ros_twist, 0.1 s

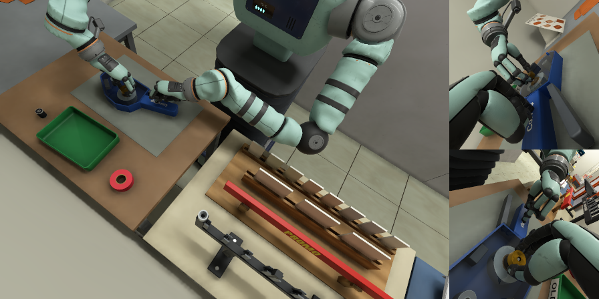R 462 -244 902, 0 1 -100, -10 99 1, 17, tips 14 24 104, 20 55 105, 5 53 105. L 426 -148 890, 23 -36 -90, -48 76 -43, 0, tips 18 -37 67, 14 -43 105, 5 -37 62. Base. Camera 719 195 1483, -43 -15 -89, -57 81 14

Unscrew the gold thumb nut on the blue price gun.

right_twist: {linear: {x: 0.000, y: 0.005, z: 0.000}, angular: {x: 0.03, y: 0.00, z: 2.06}}
right_gripper: {position: 0.003}
right_thumb: {thumb_x: 0.000, thumb_y: 0.000, thumb_z: 0.000}
right_index: {index_x: 0.000, index_y: 0.000, index_z: 0.000}
right_middle: {middle_x: 0.000, middle_y: 0.000, middle_z: 0.000}
left_twist: {linear: {x: 0.000, y: 0.000, z: 0.000}, angular: {x: 0.00, y: 0.00, z: 0.00}}
left_gripper: {position: 0.000}
left_thumb: {thumb_x: 0.000, thumb_y: 0.000, thumb_z: 0.000}
left_index: {index_x: 0.000, index_y: 0.000, index_z: 0.000}
left_middle: {middle_x: 0.000, middle_y: 0.000, middle_z: 0.000}
cmd_vel: {linear: {x: 0.000, y: 0.000}, angular: {z: 0.00}}
